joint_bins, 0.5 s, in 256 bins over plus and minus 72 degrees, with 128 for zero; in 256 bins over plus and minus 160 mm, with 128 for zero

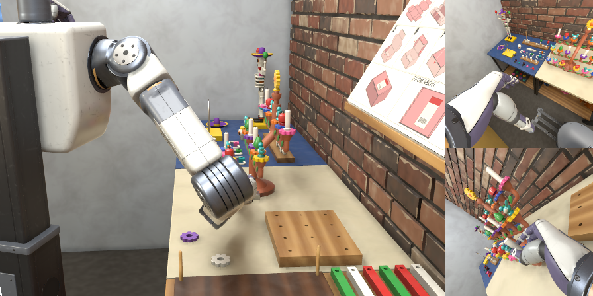R joints -36 43 -10 107 -102 -41 -131, 415 -364 118, 87 49 1, 49 -87 3, 1, tips 19 36 124, 16 60 125, 6 45 63, -10 43 56, -22 42 51. L joints 106 60 -72 98 106 -85 36, 511 232 516, -23 -32 -92, -95 28 14, 96, tips 15 12 123, 21 -106 124, 4 -106 125, -13 -107 122, -28 -104 102. Torso joints 760. Base. Camera -920 -696 601, 93 26 -28, 27 -96 -1

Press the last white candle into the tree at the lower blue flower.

129 128 127 127 127 128 129 0 128 128 126 128 128 128 128 128 128 128 128 128 128 128 128 128 128 128 128 128 128 128 255 128 128 128 128 128 128 128 128 128 128 128 128 128 128 128 128 128 128 128
